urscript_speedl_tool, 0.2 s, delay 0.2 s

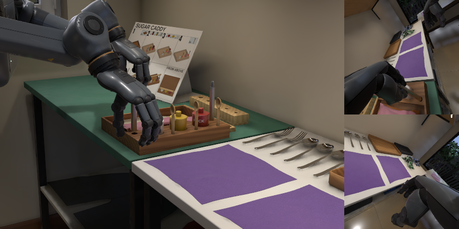R -69 308 894, 0 100 0, 88 0 -48, 55, tips 16 11 124, 27 82 125, 6 83 125, -16 83 121. L -101 294 1224, 4 100 0, -89 4 45, 6, tips 17 -35 123, 25 -59 124, 6 -57 124, -14 -43 56. Base. Camera 1264, 0 29 96, 100 -2 0

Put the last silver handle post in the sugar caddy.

speedl(in_tool([0.000, 0.000, 0.000, 0.00, 0.00, 0.00]), a=5) # right
rq_move(107) # right
set_thumb([0.000, 0.000, 0.000]) # right
set_index([0.000, 0.000, 0.000]) # right
set_middle([0.000, 0.000, 0.000]) # right
set_ring([0.000, 0.000, 0.000]) # right
speedl(in_tool([-0.001, -0.001, 0.022, 0.00, 0.00, 0.00]), a=5) # left
rq_move(255) # left
set_thumb([0.000, 0.000, 0.000]) # left
set_index([0.000, 0.000, 0.000]) # left
set_middle([0.000, 0.000, 0.000]) # left
set_ring([0.000, 0.000, 0.000]) # left
set_base([0.000, 0.000, 0.00])
